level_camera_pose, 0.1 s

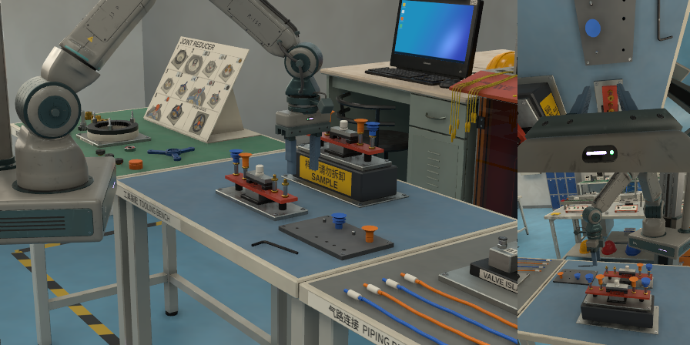R 91 472 1761, 0 100 -1, -83 0 -55, 48. Base. Camera 591, 0 27 96, 100 0 0
R523618690500600499417500445048 B500500500

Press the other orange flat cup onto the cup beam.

R533620677500600499416500445048
